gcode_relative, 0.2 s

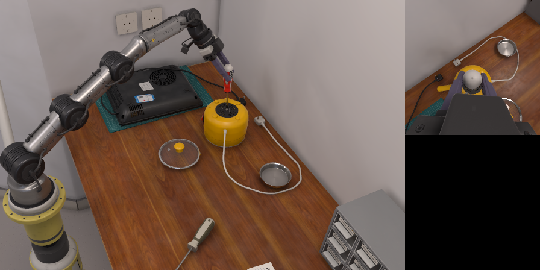R 703 136 1032, 49 -32 -81, -65 -75 -9, 33. Camera 56 -957 1934, 33 65 -69, 90 -42 3

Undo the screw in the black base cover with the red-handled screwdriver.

G91 G1 X0.7 Y0.4 Z0.0 A-0.2 B-0.1 C2.7 S0.0
